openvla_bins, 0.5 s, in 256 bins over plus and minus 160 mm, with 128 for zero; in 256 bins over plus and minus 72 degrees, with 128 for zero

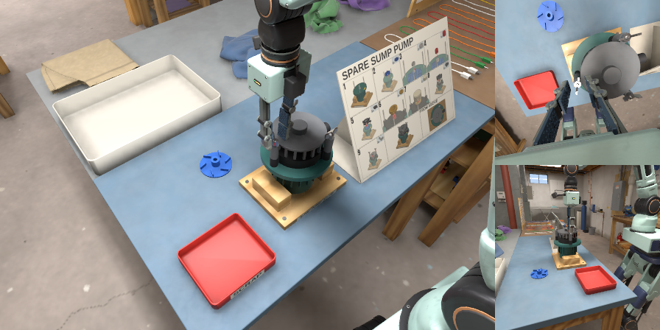R 57 -63 700, 2 64 77, 78 -49 39, 34. Base. Camera 724, -3 -65 -76

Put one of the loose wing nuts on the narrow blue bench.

128 129 129 128 128 128 17 128 128 128
